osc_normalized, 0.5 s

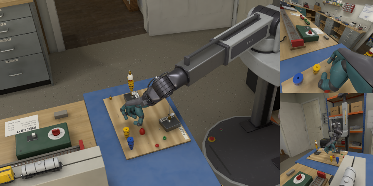R 812 185 80, 31 18 -93, 49 -87 -1, 16, tips 17 23 104, 17 72 105, 7 37 87, -8 31 78, -18 32 70. Base. Camera 1094 1246 1126, -23 -74 -63, -93 35 -7

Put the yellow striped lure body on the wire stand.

[0.042, 0.024, -0.007, 0.000, 0.000, 0.000, 0.65, 0.000, 0.000, 0.000, 0.000, 0.000, 0.000, 0.000, 0.000, 0.000, 0.000, 0.000, 0.000, 0.000, 0.000, 0.000, 0.000, 0.000, 0.000]
